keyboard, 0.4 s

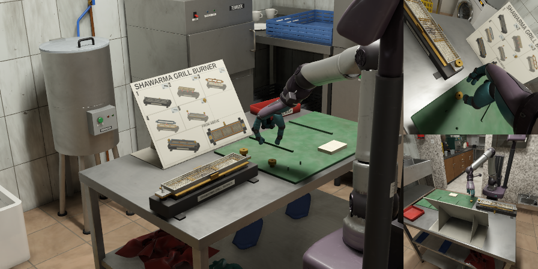R 182 648 1609, 0 100 0, -93 0 36, 34, tips 14 23 124, 24 71 126, 7 71 125, -10 40 66, -21 40 59. Base. Camera 751, -2 36 93, 100 5 0

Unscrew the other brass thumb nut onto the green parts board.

> a16 r11 s6 e27
